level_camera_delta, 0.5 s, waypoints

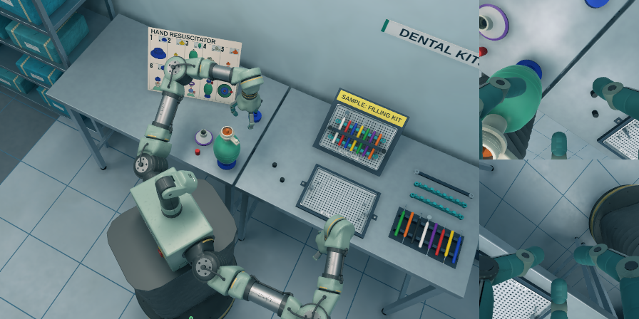R 356 1504 424, 0 100 0, -96 0 29, 35, tips 0 -26 146, 22 13 146, -22 13 147. L 82 1425 942, 0 100 0, 73 1 69, 75, tips 0 46 147, 39 -23 147, -39 -23 147. Base. Camera 1673, 3 89 46, 100 -4 0

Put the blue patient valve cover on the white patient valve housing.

R499500500500500500501t500500500i500500500m500500500 L546661651501455499502t500501501i501499500m499499500 B500500500
